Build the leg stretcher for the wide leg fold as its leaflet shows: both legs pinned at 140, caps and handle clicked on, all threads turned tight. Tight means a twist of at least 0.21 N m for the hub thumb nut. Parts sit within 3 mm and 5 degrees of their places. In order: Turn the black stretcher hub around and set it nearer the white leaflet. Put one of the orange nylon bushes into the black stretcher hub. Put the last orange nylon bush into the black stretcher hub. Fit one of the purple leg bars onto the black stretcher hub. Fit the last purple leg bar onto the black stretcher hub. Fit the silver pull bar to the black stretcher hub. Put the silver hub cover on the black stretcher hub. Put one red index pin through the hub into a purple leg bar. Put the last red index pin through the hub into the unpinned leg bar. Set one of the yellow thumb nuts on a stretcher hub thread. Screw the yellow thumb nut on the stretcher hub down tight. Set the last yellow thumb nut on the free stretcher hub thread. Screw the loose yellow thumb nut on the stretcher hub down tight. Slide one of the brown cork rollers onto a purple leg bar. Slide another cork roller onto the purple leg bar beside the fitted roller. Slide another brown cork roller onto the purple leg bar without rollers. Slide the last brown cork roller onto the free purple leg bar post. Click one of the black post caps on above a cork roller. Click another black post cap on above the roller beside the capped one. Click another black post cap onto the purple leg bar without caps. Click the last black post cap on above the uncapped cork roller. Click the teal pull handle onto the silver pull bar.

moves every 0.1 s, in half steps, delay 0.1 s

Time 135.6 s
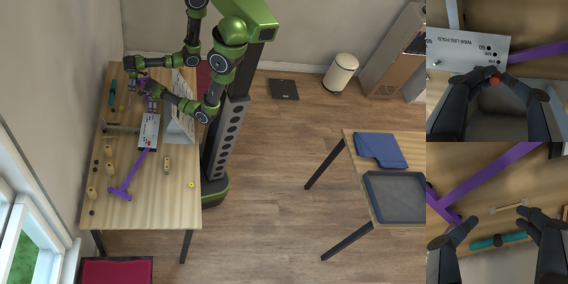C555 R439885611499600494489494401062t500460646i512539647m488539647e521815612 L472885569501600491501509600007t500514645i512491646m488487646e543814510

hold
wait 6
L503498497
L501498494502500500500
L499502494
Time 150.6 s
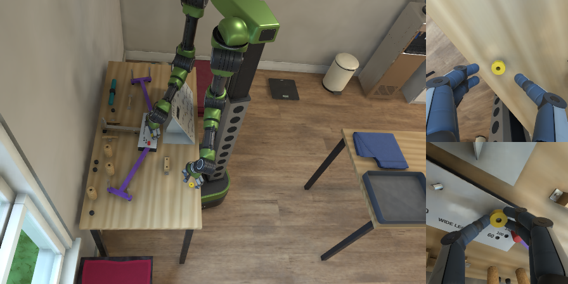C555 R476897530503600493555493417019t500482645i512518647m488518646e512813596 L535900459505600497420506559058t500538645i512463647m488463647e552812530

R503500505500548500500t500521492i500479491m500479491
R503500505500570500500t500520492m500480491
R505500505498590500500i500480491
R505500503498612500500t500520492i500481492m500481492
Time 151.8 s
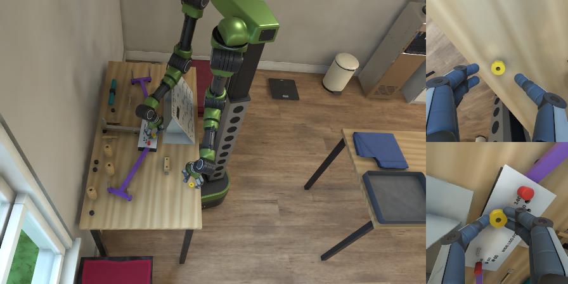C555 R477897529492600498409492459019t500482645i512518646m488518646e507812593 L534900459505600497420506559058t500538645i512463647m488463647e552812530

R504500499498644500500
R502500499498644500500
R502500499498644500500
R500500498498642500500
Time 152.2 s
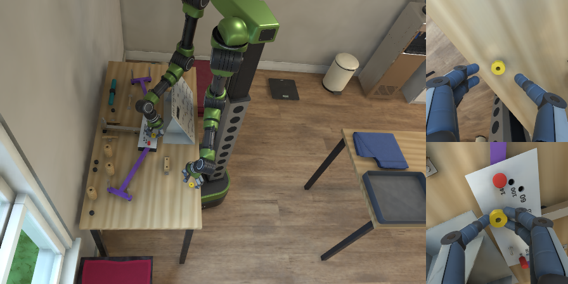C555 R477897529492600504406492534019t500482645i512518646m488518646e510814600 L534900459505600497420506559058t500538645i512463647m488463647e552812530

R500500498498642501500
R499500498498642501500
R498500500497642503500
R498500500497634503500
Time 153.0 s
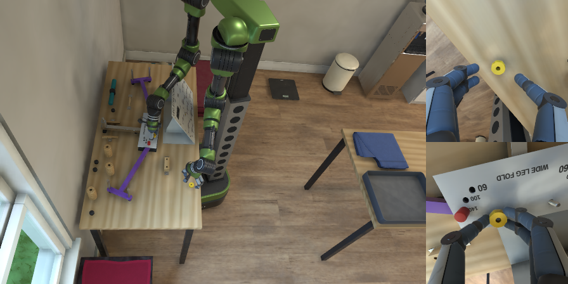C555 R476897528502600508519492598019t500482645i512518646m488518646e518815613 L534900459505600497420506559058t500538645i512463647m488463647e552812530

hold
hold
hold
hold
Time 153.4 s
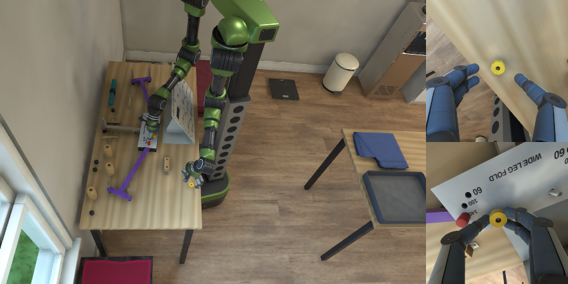C555 R476897529503600506532493594019t500482645i512518646m488518646e519815614 L534900459505600497420506559058t500538645i512463647m488463647e552812530

hold
R502500500500500500500
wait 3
R502500500501496502500t500512496i500489496m500489496
R502500500501492504500t500502499i500498499m500498499
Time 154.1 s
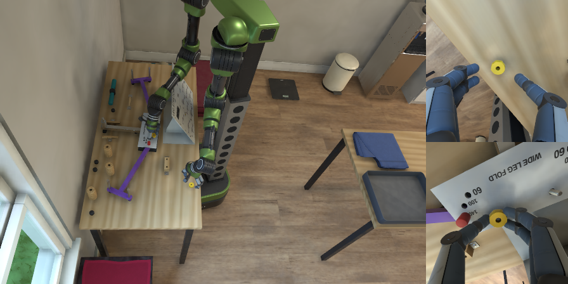C555 R476897529504600506532493594019t500481645i512518646m488518646e519815614 L534900459505600497420506559058t500538645i512463647m488463647e552812530

R502498500495486505500t500499500i500501500m500501500
R502494500490478506500t500498500i500502500m500502500
R502494500489464503500t500497500i500503500m500503500
R502492500493450502500t500494500i500506500m500506500
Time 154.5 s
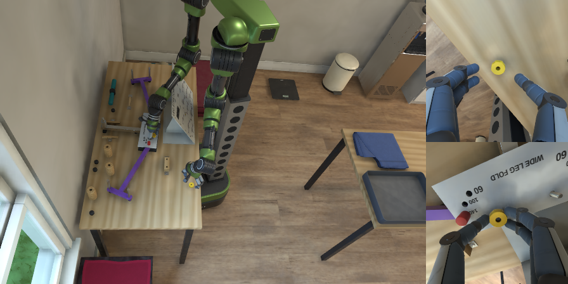C555 R476897528502600505527495596024t500479645i512521647m488520646e519815615 L534900459505600497420506559058t500538645i512463647m488463647e552812530

R502494500498428501500t500494500m500506500
R502496500500410502500m500504500
R504498501500388500500i500501500
R504498501498374500500
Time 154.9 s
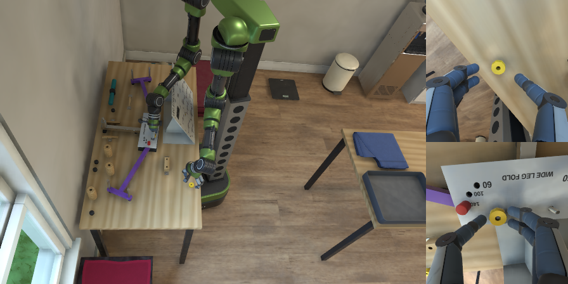C555 R476896529500600503494497600035t500473645i512526647m488526646e519815614 L535900459505600497420506559058t500538645i512463647m488463647e552812530

R504498501498364500500
R502498500498360500500
R501498502500358500500
R503498503500356498500
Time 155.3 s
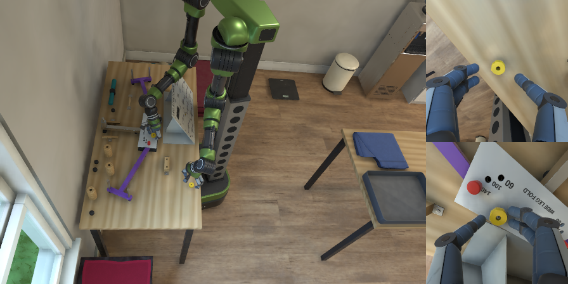C555 R477896529498600502431497572036t500473645i512526647m488526646e514814607 L535900459505600497420506559058t500538645i512463647m488463647e552812530

R503498505500356498500
R503498505502358499500
R501498504502358499500
R501498504502358499500
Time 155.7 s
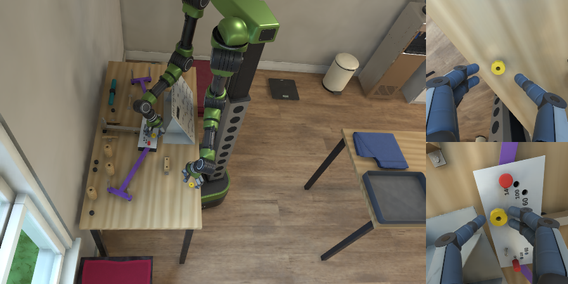C555 R477896529497600500400497502036t500473645i512526647m488526646e508813597 L534900459505600497420506559058t500538645i512463647m488463647e552812530

R501498504502358499500
R501500504502358500500
R501498504502358500500
R499498504502358500500
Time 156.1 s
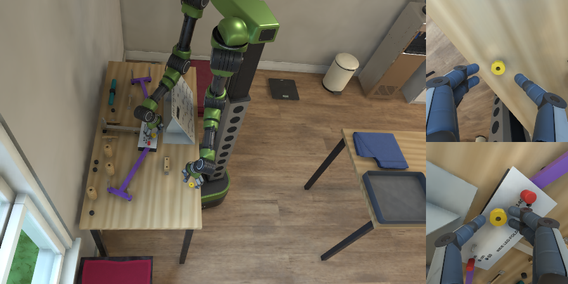C555 R476896530498600498427497431036t500473645i512526647m488526646e505811589 L534900459505600497420506559058t500538645i512463647m488463647e552812530

R499496504502360500500
R497498503502360500500
R499500504504368501500
R500502502504380501500
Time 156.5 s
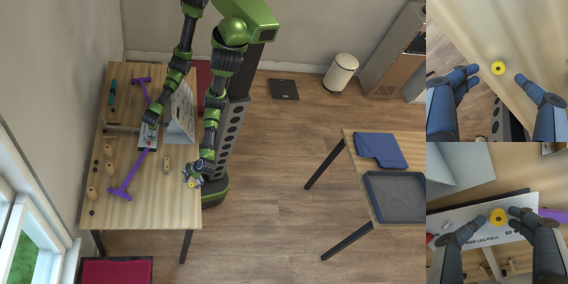C555 R476896530499600497495497400036t500473645i512526647m488526646e508811589 L534900459505600497420506559058t500538645i512463647m488463647e552812530

R500502502502404500500
R500502502500430502500
R501502504500458502500
hold
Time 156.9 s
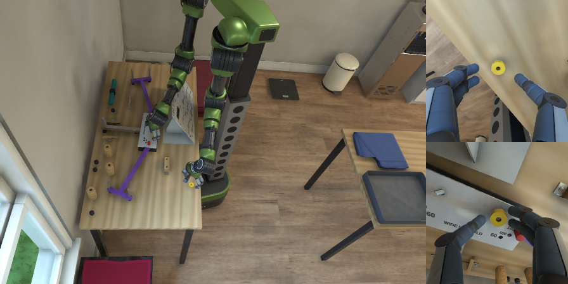C555 R476897530501600498551498414036t500473645i512526647m488526646e511813593 L535900459505600497420506559058t500538645i512463647m488463647e552812530

hold
hold
hold
R500500500500504500500t500504500i500495500m500496500
R500500500500506500500t500510500m500490500
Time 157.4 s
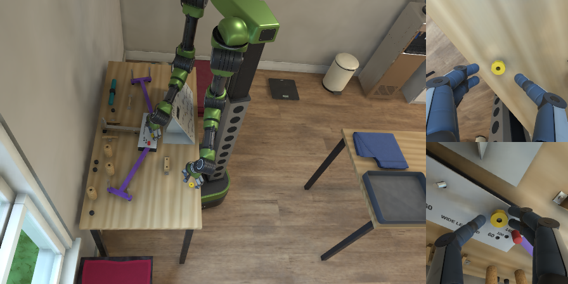C555 R476897530500600498559499419036t500473645i512526647m488526646e512813594 L535900459505600497420506559058t500538645i512463647m488463647e552812530

R502500500500512500500t500505500i500494500m500494500
R501498502500520500500t500505500i500494500m500495500
R501498502500534500500t500504500i500494500m500501500
R501498504500550500500t500512496i500491497m500490497
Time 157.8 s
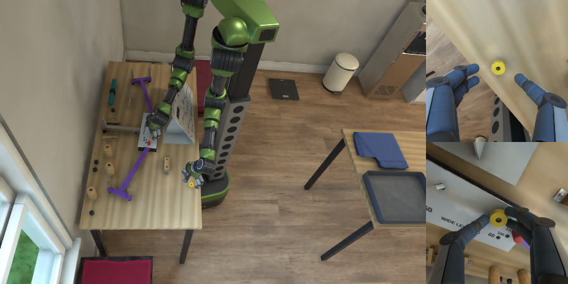C555 R476897530500600498554499416024t500479646i512521647m488521647e511813593 L535900459505600497420506559058t500538645i512463647m488463647e552812530

R503500503500570500500t500523489i500482492m500480492
R503500503498590500500t500523489i500482492m500479492
R503498503498612500500t500517492i500486494m500484494
R506498501498626500500
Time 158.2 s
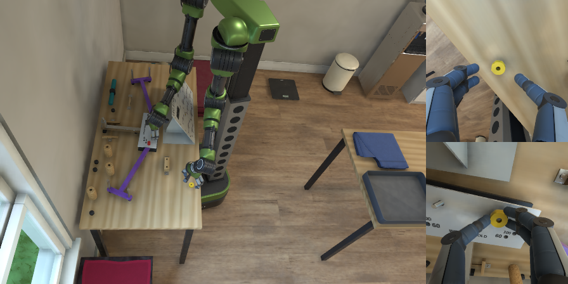C555 R476897530499600498524498403020t500483645i512519646m488520646e509812590 L534900459505600497420506559058t500538645i512463647m488463647e552812530

R506498501500636498500t500517492i500485494m500484494
R504498501500640498500t500520491i500483494m500481493
R504498501500642498500t500523489i500481492m500479492
R504498501500642498500t500524488i500480492m500478491
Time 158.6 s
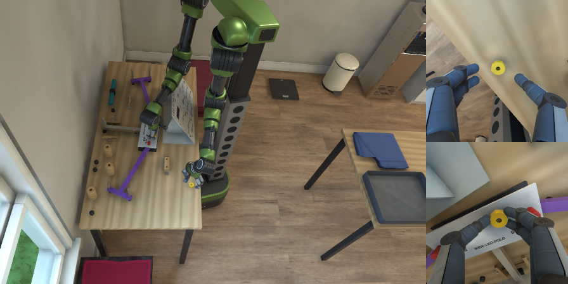C555 R476897530498600498455497411020t500482644i512519646m488519646e506811588 L534900459505600497420506559058t500538645i512463647m488463647e552812530

R504498499500642498500t500525487i500479491m500477491
R502498499499642498500t500528485i500477490m500475489
R502498499498642500500
R502498499498642500500i500476490
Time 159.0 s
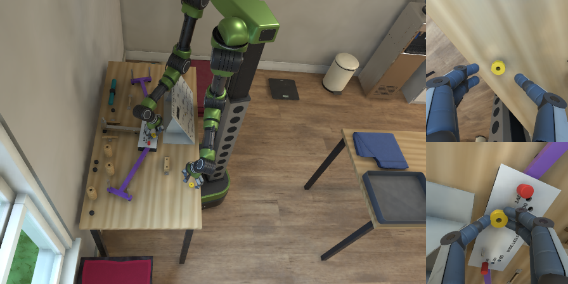C555 R477897529497600500405497468019t500483644i512519646m488519646e505812592 L534900459505600497420506559058t500538645i512463647m488463647e552812530

R502498499498642500500
R500498498498642500500
R500498500498642500500
R500498500498644500500
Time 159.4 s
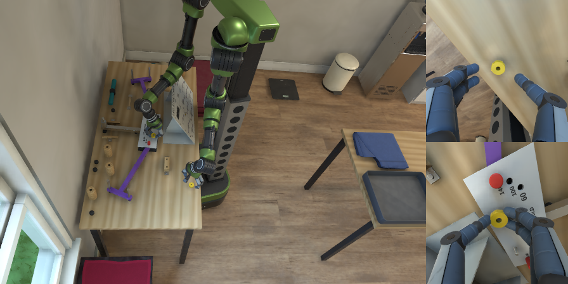C555 R477897529498600502410497543019t500483644i512519646m488519646e510814602 L534900459505600497420506559058t500538645i512463647m488463647e552812530

R500498500498644500500
R500498502498642501500
R500498502496632501500
R500498502495618503500
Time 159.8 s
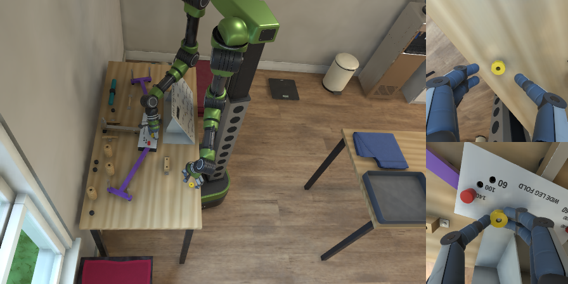C555 R476897528500600503467497594019t500483644i512519646m488519646e517815611 L534900459505600497420506559058t500538645i512463647m488463647e552812530

R500496502495594503500
R500496500498568501500
R502496500498540501500
R502496500500520502500
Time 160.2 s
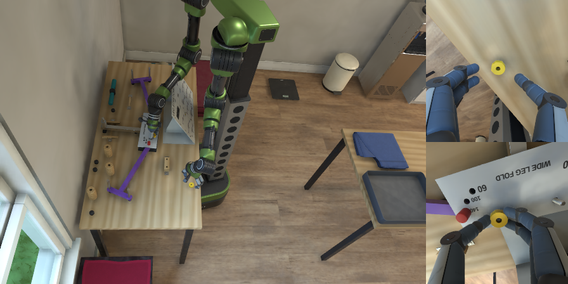C555 R476897528501600502523498597019t500483644i512519646m488519646e520814616 L534900459505600497420506559058t500538645i512463647m488463647e552812530

hold
hold
hold
hold
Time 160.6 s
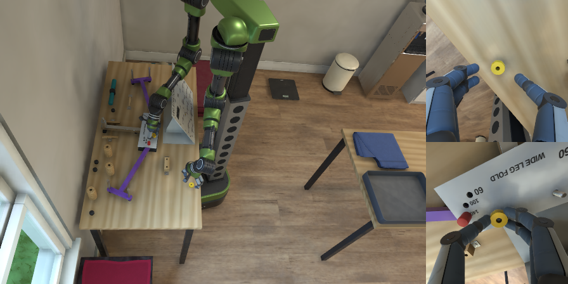C555 R476897528501600501532498595019t500483644i512519646m488519646e520814616 L534900459505600497420506559058t500538645i512463647m488463647e552812530

R502496500500496502500t500515494i500487496m500487496
R502496500500494502500t500501500i500499500m500499500
R501496502500488502500t500498500i500501500m500501500
R504496501501480502500t500498500i500502500m500502500
R504494501501464502500t500497499i500503499m500503499
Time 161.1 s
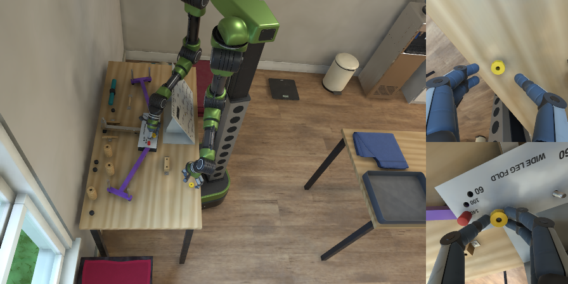C555 R476897528501600501530499595023t500481645i512521647m488521647e520814616 L534900459505600497420506559058t500538645i512463647m488463647e552812530

R504494501501450502500t500495500i500504500m500505500
R501496502500428500500t500494501i500505500m500504500
R501498502500410500500i500503500
R501500502500388500500
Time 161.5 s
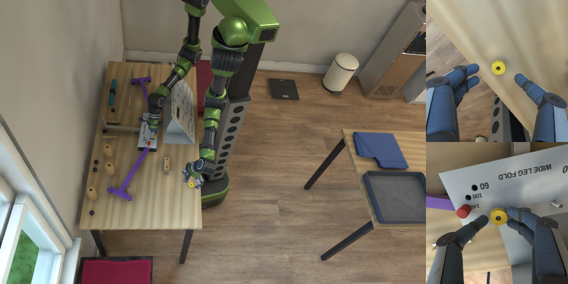C555 R476896528500600502507498600032t500476645i512525647m488525646e520814615 L535900459505600497420506559058t500538645i512463647m488463647e552812530

R504498501500372500500
R504498499500362500500t500499500
R504498501500358500500
R504498501500358498500
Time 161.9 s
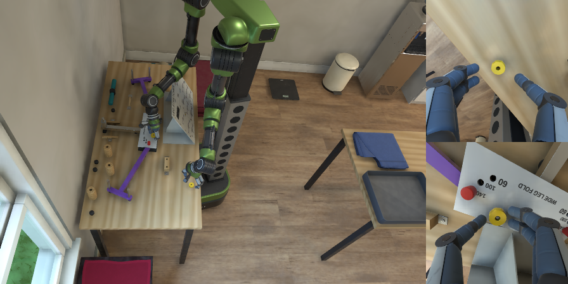C555 R477897529498600502446497584035t500474645i512526647m488525646e516815609 L535900459505600497420506559058t500538645i512463647m488463647e552812530

R503498505500358498500
R501498504500358498500
R501498504500358498500
R501498504502358499500
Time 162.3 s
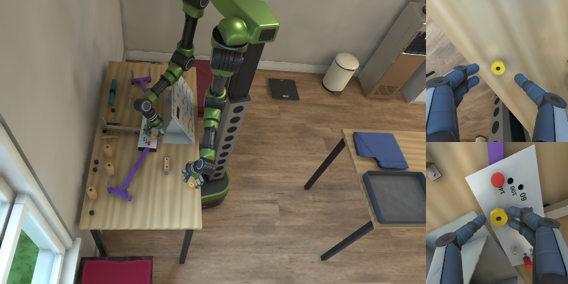C555 R477897529497600500402497522036t500473645i512526647m488525646e509814599 L534900459505600497420506559058t500538645i512463647m488463647e552812530

R503498505502358499500
R501498504502358500500
R501498504502358500500
R499498504502358500500
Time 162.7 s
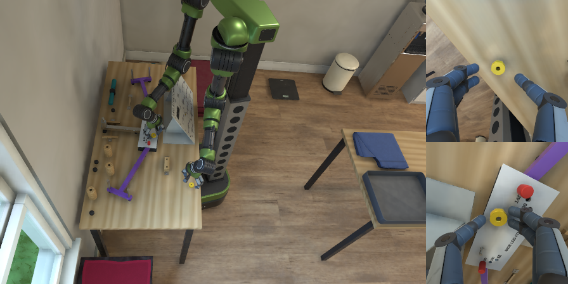C555 R477897530497600499415497447036t500473645i512526647m488525646e505812591 L534900459505600497420506559058t500538645i512463647m488463647e552812530

R501498504504358501500
R499496504502360500500
R499498504502360500500
R497500503502368500500
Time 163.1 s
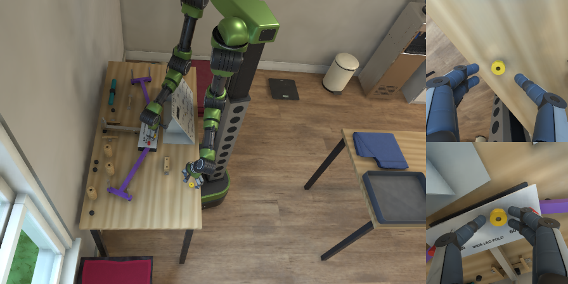C555 R476897530498600497477497403036t500473645i512526647m488525646e507811588 L534900459505600497420506559058t500538645i512463647m488463647e552812530

R500502502504380501500
R500502502504404501500
R500502502502430500500
R500502502500458500500
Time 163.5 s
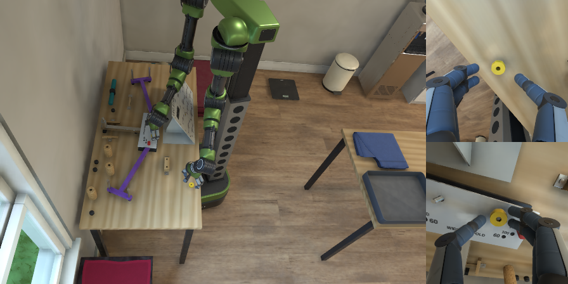C555 R476897530500600498543498410036t500473645i512526647m488525646e510812592 L535900459505600497420506559058t500538645i512463647m488463647e552812530

hold
hold
R501500502
hold
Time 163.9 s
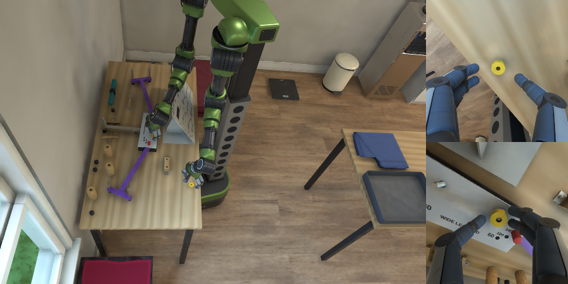C555 R475897530501600498558498419036t500473645i512526647m488525646e511813594 L535900459505600497420506559058t500538645i512463647m488463647e552812530

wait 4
R501500502
hold
hold
R501500502500502502500t500508500i500492500m500495500
R501498502500506502500t500510500i500490500
R501498502500512500500t500505500i500495500
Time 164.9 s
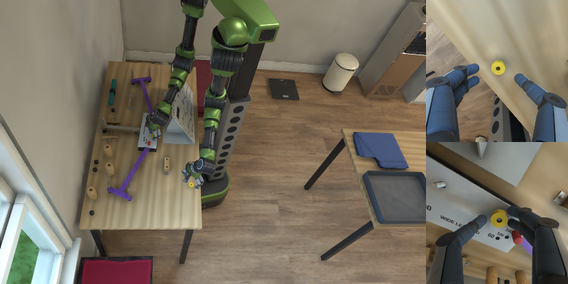C555 R476897530500600498558498419029t500477645i512523647m488524646e512813594 L535900459505600497420506559058t500538645i512463647m488463647e552812530

R501498502500520500500t500502500i500499500m500499500
R501500502500534500500t500511495i500490496m500491497
R501500502500550500500t500524489i500480492m500481493
R501500502500570500500t500531482i500473488m500473488
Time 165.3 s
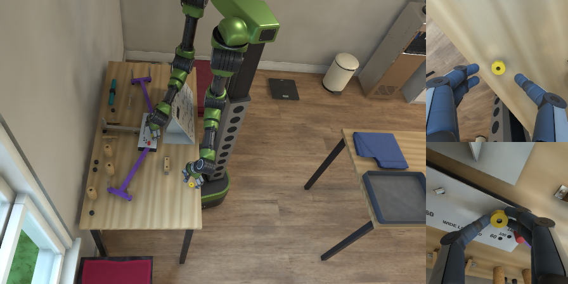C555 R476897530500600498548498412022t500482644i512520646m488522646e511813593 L535900459505600497420505559058t500538645i512463647m488463647e552812530

R501498502500590500500t500526486i500477490m500476490
R502498500500612500500t500528484i500476489m500474489
R502496500500628500500t500527485
R502496500500636500500
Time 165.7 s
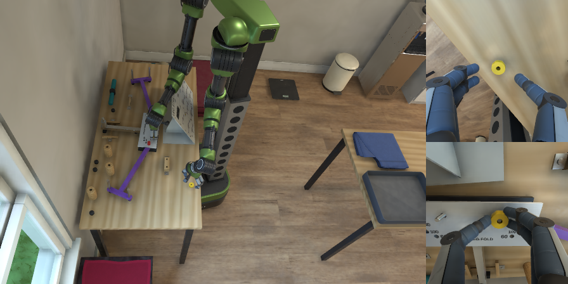C555 R476898530499600498500498400019t500484643i512519646m488521646e508811589 L535900459505600497420505559058t500538645i512463647m488463647e552812530

R502496500500640500500
R502496500500642500500
R502496500499644498500
R500498500499644498500
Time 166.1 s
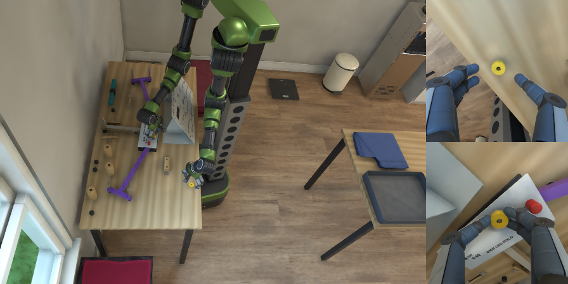C555 R477898530497600499432497427019t500484643i512519646m488521646e505811588 L535900458505600497420505559058t500538645i512463647m488463647e552812530

R500498500499644498500
R500496502499644498500
R500496502498644500500
R500498502498644500500
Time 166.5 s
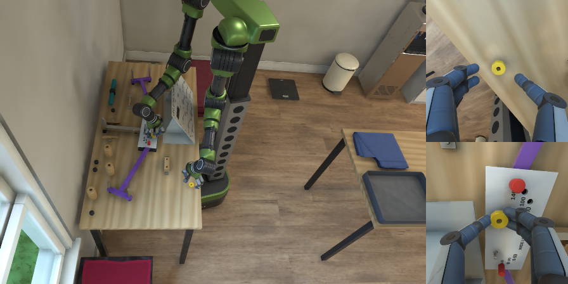C555 R477898529497600500400497495019t500483643i512518646m488520646e506812594 L535900458505600497420505559058t500538645i512463647m488463647e552812530

R500498502498644500500
R500498502499646498500
R499496504498646500500
R499496504498644500500
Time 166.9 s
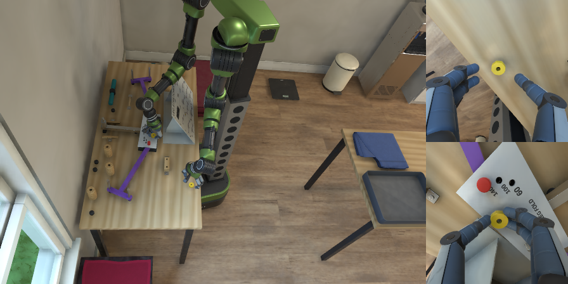C555 R476898528498600502426497567019t500483644i512518646m488520646e512814604 L534900458505600497420505559058t500538645i512463647m488463647e552812530

R499496504498642501500
R501498504496634501500
R501496504496620501500
R501496502496596501500
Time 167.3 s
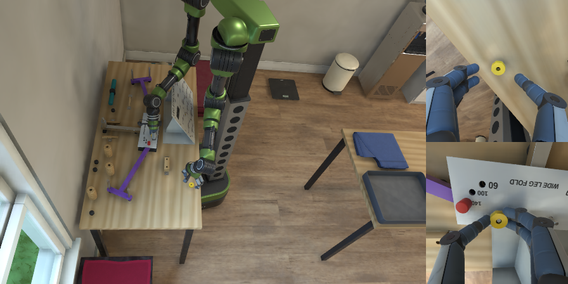C555 R476898528500600504492496600019t500483644i512518645m488520646e518815612 L534900458505600497420506559058t500538645i512463647m488463647e552812530

R501496502496570501500
R504496501498542501500
R504496501498522501500
hold
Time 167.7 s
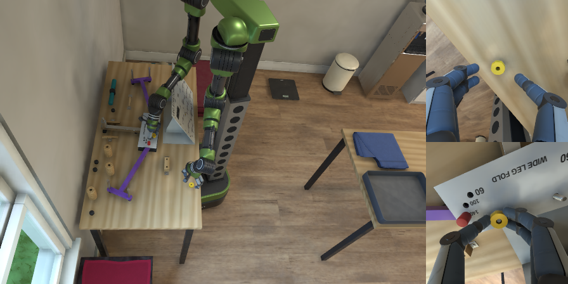C555 R475898528501600502529498596019t500483644i512518645m488520646e520814616 L534900459505600497420506559058t500538645i512463647m488463647e552812530

hold
hold
hold
R502498500
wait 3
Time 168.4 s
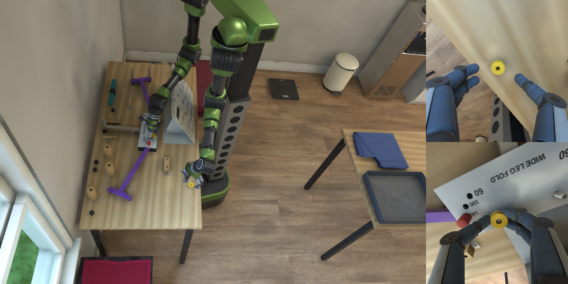C555 R475898528501600501532498595019t500483644i512518645m488520646e520814616 L534900459505600497420506559058t500538645i512463647m488463647e552812530

R502498500500500500500
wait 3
R504498501500498502500t500520491i500484494m500482493
R504496501500494502500t500506498i500495499m500494499
R506494501500488502500t500499500i500501500m500501500
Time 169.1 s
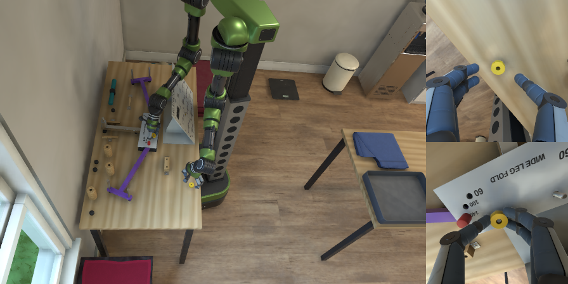C555 R475898528501600502532498595019t500483644i512518645m488520646e520814616 L534900459505600497420506559058t500538645i512463647m488463647e552812530

R506494501500480502500t500498500i500502500m500502500
R504494501500466502500t500498500i500503500m500503500
R504494501500450500500t500498500i500503500m500503500
R504494501500428500500
